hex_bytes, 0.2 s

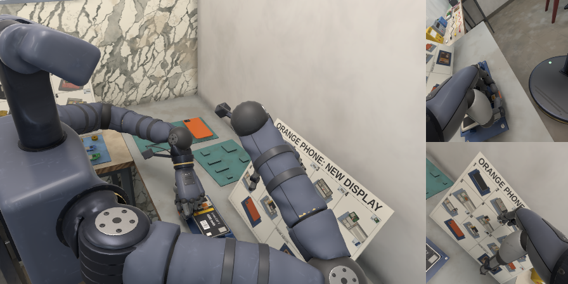R 148 512 648, 0 100 0, 78 0 63, 96, tips 15 -12 123, 21 106 124, 4 106 125, -13 107 122, -28 104 102. L -76 727 733, -12 99 -6, -42 0 91, 4, tips 17 -33 106, 18 -60 108, 7 -43 70, -10 -41 62, -21 -40 56. Base. Camera 749, 1 54 84, 100 -2 0

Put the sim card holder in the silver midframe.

8008008008008008000008008008008008008008008008008008008008008008007F08097F38198747E6FBF800800800800800800800800800800800800800800800800800800
